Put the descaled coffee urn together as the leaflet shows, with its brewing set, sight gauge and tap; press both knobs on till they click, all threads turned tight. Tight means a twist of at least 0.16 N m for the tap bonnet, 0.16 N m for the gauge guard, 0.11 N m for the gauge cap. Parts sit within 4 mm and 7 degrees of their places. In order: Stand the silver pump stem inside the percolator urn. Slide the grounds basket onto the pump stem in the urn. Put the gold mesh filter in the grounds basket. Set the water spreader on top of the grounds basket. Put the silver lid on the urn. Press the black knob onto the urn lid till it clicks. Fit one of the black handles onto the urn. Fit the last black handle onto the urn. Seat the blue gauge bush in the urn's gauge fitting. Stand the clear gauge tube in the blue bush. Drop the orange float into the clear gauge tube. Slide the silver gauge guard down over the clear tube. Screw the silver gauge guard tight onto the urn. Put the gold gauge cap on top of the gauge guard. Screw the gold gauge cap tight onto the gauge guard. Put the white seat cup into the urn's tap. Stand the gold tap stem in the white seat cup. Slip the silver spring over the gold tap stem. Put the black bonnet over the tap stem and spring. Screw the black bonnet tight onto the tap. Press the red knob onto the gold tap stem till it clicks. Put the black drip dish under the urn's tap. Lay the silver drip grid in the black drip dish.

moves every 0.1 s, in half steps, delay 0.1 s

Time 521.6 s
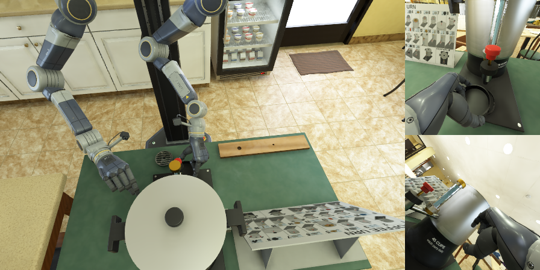C553 R447654312548561437553423466027t515518624i515576625m506543574r490540566l478539560e357622406 L482684344453580462437500578053t515498624i515405626m506455563r490457556l478458551e449615443

L486518480500474500500e480464464
L491516489500484500500e492484477
L495514493500490500500
L498510498
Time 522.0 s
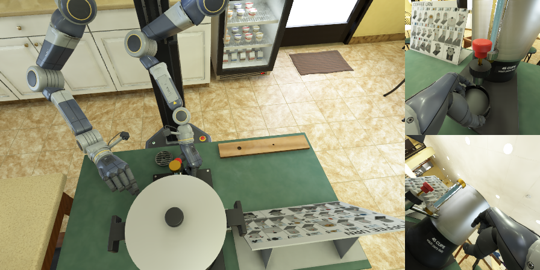C553 R447653312548561437553423466027t515518624i515576625m506543574r490540566l478539560e357622406 L479688339462580453422500563053t515498624i515405626m506455563r490457556l478458551e443606434

L500506500
hold
L502500502
hold
